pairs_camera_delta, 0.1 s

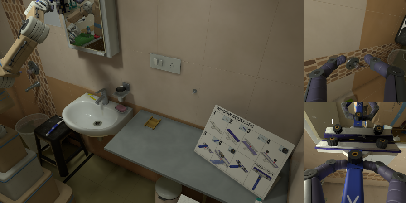R -605 -620 1395, -3 -62 78, -1 79 62, 23, tips 0 -20 131, 0 20 130. L -998 -249 1758, 29 -2 96, -10 99 5, 35, tips 0 26 146, 0 -26 147. Base. Camera 1076, -1 -82 -57

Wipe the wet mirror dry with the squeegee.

R: position x=+10 y=-1 z=+0 rotation rx=+0.2 ry=+0.2 rz=+0.0 grip=-15 thumb thumb_x=+0 thumb_y=+20 thumb_z=-13 index index_x=+0 index_y=-30 index_z=-21 | L: position x=+0 y=+0 z=+1 grip=-1 thumb thumb_x=+0 thumb_y=+0 thumb_z=+0 index index_x=+0 index_y=+0 index_z=+0 | base forward=+0 left=+0 turn_left=+0.0
